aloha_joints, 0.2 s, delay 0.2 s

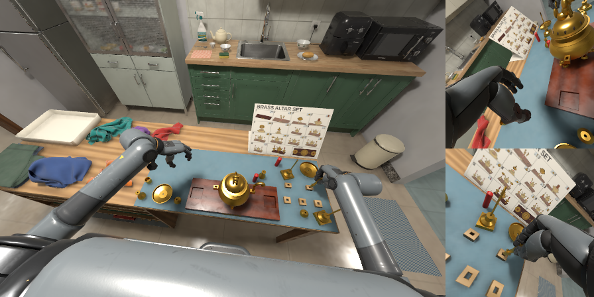R joints -13 32 1 106 28 -55 5, 481 -414 115, -1 -1 -100, 100 0 -1, 0, tips 15 39 124, 24 55 126, 6 56 124, -13 42 57. L joints -7 50 -12 128 54 -64 -13, 455 233 214, 0 1 -100, -70 71 1, 52, tips 17 -12 123, 27 -81 125, 6 -81 125, -13 -40 66. Torso joints 806. Base. Camera 125 8 772, 60 7 -80, 11 -99 0
[-0.127, 0.866, -0.210, 2.241, 0.946, -1.125, -0.223, 0.54, 0.017, -0.012, 0.123, 0.027, -0.081, 0.125, 0.006, -0.081, 0.125, -0.013, -0.040, 0.066, -0.227, 0.552, 0.013, 1.846, 0.494, -0.957, 0.079, 0.00, 0.015, 0.039, 0.124, 0.024, 0.055, 0.126, 0.006, 0.056, 0.124, -0.013, 0.042, 0.057, 0.806, 0.000, 0.000, 0.000]

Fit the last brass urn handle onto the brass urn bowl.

[-0.128, 0.866, -0.210, 2.241, 0.946, -1.125, -0.223, 0.55, 0.017, -0.012, 0.123, 0.027, -0.081, 0.125, 0.006, -0.081, 0.125, -0.013, -0.040, 0.066, -0.228, 0.658, 0.034, 1.911, 0.682, -0.999, -0.053, 0.00, 0.019, 0.061, 0.114, 0.023, 0.041, 0.120, 0.006, 0.047, 0.120, -0.013, 0.042, 0.058, 0.806, 0.000, 0.000, 0.000]
